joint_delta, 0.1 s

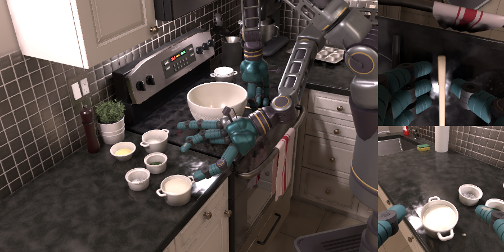R joints -46 100 50 94 8 -43 13, 43 796 137, -4 92 -38, 100 6 4, 134, tips 0 -82 232, 37 164 207, 0 80 235, -37 164 207. L joints 35 36 16 115 -47 35 -16, 552 380 31, -3 -7 -100, -83 56 -2, 34, tips 0 33 232, 37 -29 235, 0 -30 234, -37 -31 234. Torso joints 231. Camera -1053 1001 921, 85 -15 -50, -21 -98 -6

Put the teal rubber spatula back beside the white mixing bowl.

R500500500500500500500501t500500500i500500500m500500500r500500500 L501497502501502502498499t500499500i500499500m500500500r500501500
